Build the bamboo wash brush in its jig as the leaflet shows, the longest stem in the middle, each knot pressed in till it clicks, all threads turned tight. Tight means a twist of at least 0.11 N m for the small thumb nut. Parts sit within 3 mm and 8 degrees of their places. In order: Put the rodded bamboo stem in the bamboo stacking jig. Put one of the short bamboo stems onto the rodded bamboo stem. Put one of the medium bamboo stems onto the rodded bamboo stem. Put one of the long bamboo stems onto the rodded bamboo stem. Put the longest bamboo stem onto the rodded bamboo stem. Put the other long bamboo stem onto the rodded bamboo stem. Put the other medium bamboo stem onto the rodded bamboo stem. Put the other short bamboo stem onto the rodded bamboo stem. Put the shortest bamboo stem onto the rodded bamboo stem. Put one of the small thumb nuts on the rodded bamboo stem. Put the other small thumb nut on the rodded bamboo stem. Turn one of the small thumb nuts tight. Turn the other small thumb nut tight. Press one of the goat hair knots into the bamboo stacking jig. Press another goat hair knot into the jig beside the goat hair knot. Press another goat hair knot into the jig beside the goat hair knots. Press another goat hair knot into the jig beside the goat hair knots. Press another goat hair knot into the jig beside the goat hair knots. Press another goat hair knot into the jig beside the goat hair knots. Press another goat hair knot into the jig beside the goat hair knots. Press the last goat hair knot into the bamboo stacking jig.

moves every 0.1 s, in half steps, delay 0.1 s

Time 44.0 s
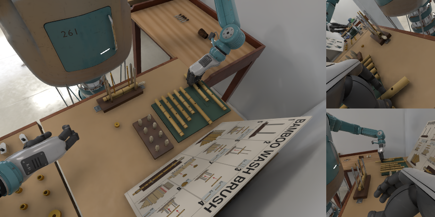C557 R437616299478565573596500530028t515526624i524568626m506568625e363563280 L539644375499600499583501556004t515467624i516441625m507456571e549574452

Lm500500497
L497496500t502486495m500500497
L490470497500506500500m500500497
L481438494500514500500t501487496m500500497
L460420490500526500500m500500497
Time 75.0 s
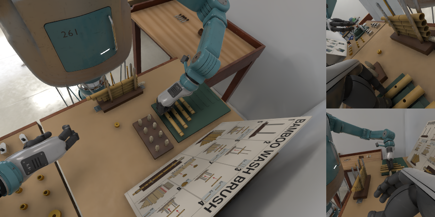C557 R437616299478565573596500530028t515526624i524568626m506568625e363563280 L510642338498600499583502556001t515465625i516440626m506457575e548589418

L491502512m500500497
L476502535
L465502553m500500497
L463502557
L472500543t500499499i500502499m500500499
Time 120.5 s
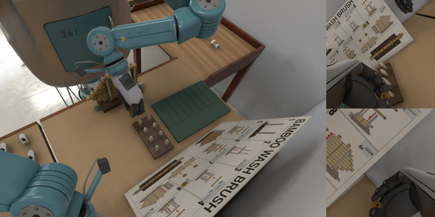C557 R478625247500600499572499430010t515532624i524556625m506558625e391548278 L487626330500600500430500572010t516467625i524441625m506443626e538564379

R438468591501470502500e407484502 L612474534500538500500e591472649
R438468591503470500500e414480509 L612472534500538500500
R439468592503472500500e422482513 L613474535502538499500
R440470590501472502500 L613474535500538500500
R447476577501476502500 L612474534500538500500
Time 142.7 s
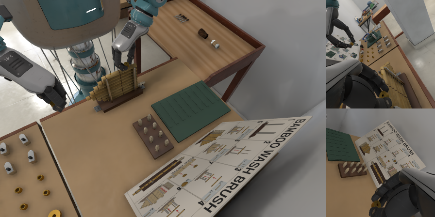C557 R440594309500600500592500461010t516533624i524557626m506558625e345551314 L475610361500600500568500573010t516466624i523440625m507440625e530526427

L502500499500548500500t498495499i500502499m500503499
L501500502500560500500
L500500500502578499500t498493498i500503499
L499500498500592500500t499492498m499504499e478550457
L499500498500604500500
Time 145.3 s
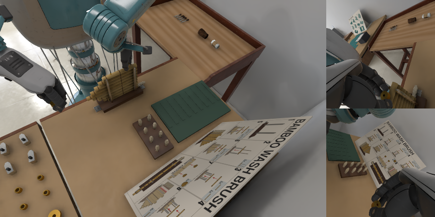C557 R440594309500600500592500461010t516533624i524557626m506558625e345551314 L474609360500600500512500401016t516469624i524438625m507437625e504543395

L503500500500396500500e554508539
L503500500500388500500
L500500500498388501500e572502563
L500500503498386501500i500499500m500499500
L501500502498386501500t500501500e570490580
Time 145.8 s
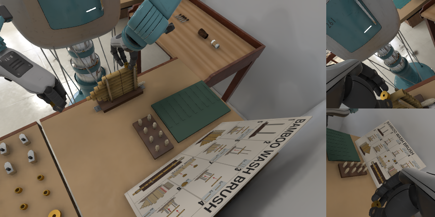C557 R440594309500600500592500461010t516533624i524557626m506558625e345551314 L475610361501600500590499457016t516469624i524438625m507437625e521545410

L501500502500386503500
L498500501500392503500i500499500e549474576
L498500501498400501500e534454559
L500500500498410501500e516434535
L498498501498430501500
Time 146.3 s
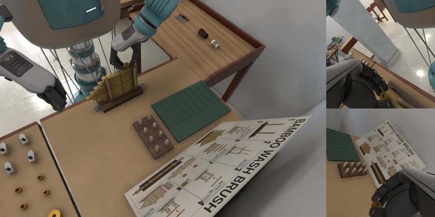C557 R440594309500600500592500461010t516533624i524557626m506558625e345551314 L475610361501600500587499549018t515470624i524437625m507437625e531534426

L498498501498448501500
L498500501498456501500
L500500503500458500500e493466498
Re498500501 L498500504501456502500e510514513
L497502502501442502500e526574528
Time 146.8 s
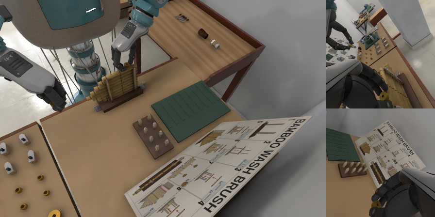C557 R440594309500600500592500461010t516533624i524557626m506558625e345551314 L474610361500600500558499581018t515470624i524437625m507436625e530525427

L499500498500426500500e525602526
L504498495497414500500
L502498496497402500500
L500498497499392498500e468548441
L499498498499386498500
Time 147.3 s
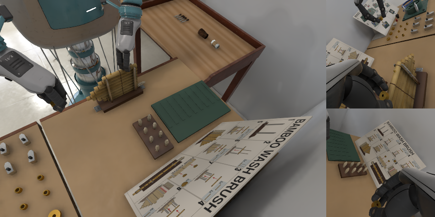C557 R440594309500600500592500461010t516533624i524557626m506558625e345551314 L474609361499600500470499596018t515470624i524437625m507436625e530545424

L499500498499386498500t500497500i500503500m500503500e436528408
L499502498499386498500t500496500i500504500m500505500e429518408
L497502500500400497500e432518426
L498500501502442496500t500501500i500504500m499500500
L500500503502494499500t500497499i499500500m499502499
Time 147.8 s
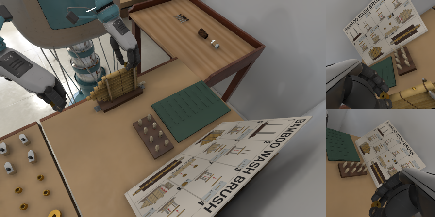C557 R440594309500600500592500461010t516533624i524557626m506558625e345551314 L474609361500600499412500547013t515468624i524441625m507439626e516551406

L501502502502552499500t501493498i499501499m500504498
L501502502502594499500t501491498i499502499m500505498e556460555
L501500502502612499500t500492498i500503499
L501500502502616499500e561460584
L501502502501616502500t498493498
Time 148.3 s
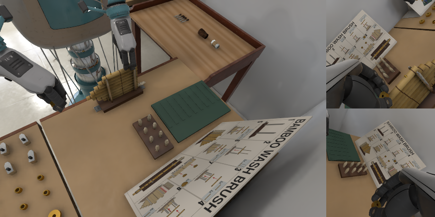C557 R440594309500600500592500461010t516533624i524557626m506558625e345551314 L474610361501600500470500595010t517466624i523441625m506439625e528543420

L501502502501610502500t498492498i499504499m500505498e532454563
L501500502501596502500
L501500502501584502500
L501502502501574502500e487430490
L503500498498560501500
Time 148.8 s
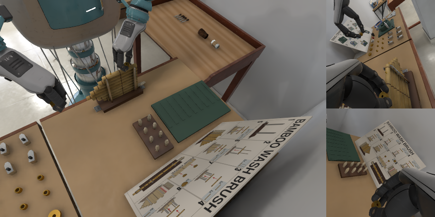C557 R440594309500600500592500461010t516533624i524557626m506558625e345551314 L474610362501600501553499585010t516466624i523442625m506439625e531528428

L504500495498548501500e490482487
L502500496500544500500e508530504
L502500499500546500500e514564509
L500502500500554500500t498492497i500502499e510580503
L500502500502574499500e498586487
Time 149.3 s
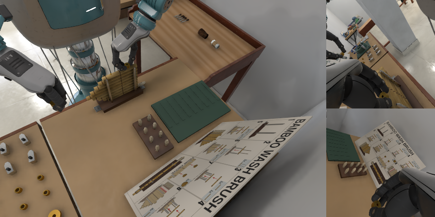C557 R440594309500600500592500461010t516533624i524557626m506558625e345551314 L475610361501600500584500554010t516466624i523442625m506440625e532536428

L502500499500594500500
L499500498501608502500
Rt500509498m499496499 L499500498500612500500e446522418
L498500497500614500500
L499500498500614497500e428500414
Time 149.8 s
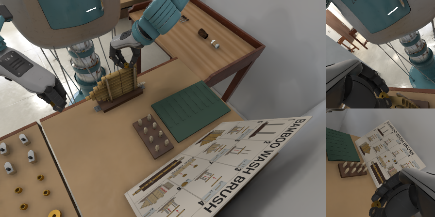C557 R440594309500600500592500461010t515532624i524557626m506558626e345551314 L475610361499600499592501462010t516466624i523442624m506440625e522547412

L499500498500614497500e424490422
L500500497500614497500e424480432
L499500498499614496500
L499500498499606496500
L499500498500568497500e465488476
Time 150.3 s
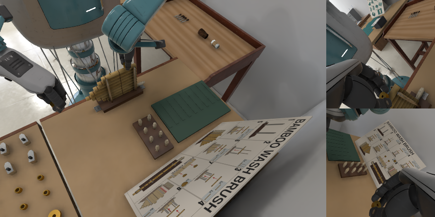C557 R440594309500600500592500461010t515533624i524557626m505558626e345551314 L474610361499600500516500401010t516466624i523442624m506440625e505545396

L500500500500526497500
hold
L500500500
Lt498493498i500501500m500504499
Lt499498500m500501500
Lt500501500i500499500m500499500
Lt500501500
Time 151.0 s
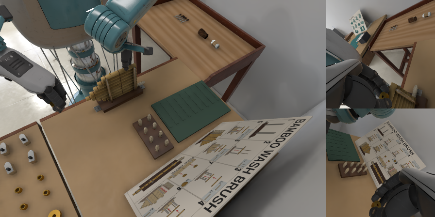C557 R440594309500600500592500461010t515533624i524557626m505558626e345551314 L474610361499600500504500400012t516468624i524442625m506439625e503544394

Lt500501500i500498500m500498500
hold
L500500500499494498500
L500500500499454498500
L503500500498412501500e544510529
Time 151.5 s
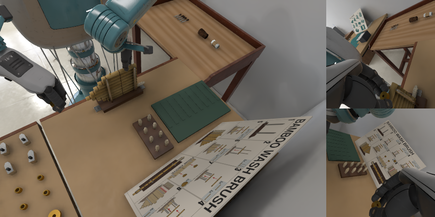C557 R440594309500600500592500461010t515533624i524557626m505558626e345551314 L474610361500600500518500402015t516469624i524440625m506437625e504544395

L503500500498392501500
L501498502500388500500e570504560
L501500502500386500500
L500500500498386501500e573496578
L501500502498386501500i500499500
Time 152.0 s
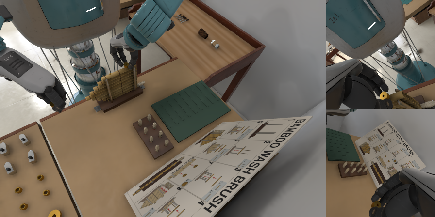C557 R440594309500600500592500461010t515533624i524557626m505558626e345551314 L474610361501600500593499464015t516469624i524440625m506437625e522545411

L501500502498388501500e560480583
L500498500497394502500
L500500500498402501500t500501500i500499500e528446551
L500500500498416501500
L500498500498434501500e501430514
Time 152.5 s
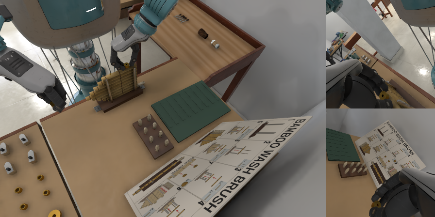C557 R440594309500600500592500461010t515533624i524557626m505558626e345551314 L475610361501600500584499554016t516469624i524438625m506437625e532535427

L500498503498446501500
L500500503498450501500e499472506
L498502504501448502500e514524519
L498500501501438502500e520572527
L499498498498424501500e513592520
